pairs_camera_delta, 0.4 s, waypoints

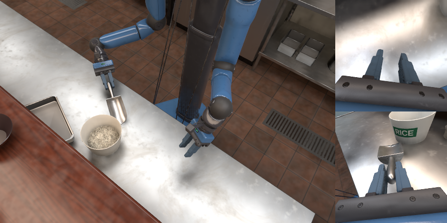R -280 -123 1232, 32 93 -17, -93 27 -26, 22. L 70 144 965, -49 70 52, -40 -71 59, 35. Camera 1037, 6 -56 -83

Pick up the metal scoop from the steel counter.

R: position x=-7 y=+10 z=+34 rotation rx=+1.2 ry=-0.2 rz=+0.7 grip=-10 | L: position x=-91 y=-27 z=+19 rotation rx=+2.1 ry=+3.4 rz=+11.5 grip=-11
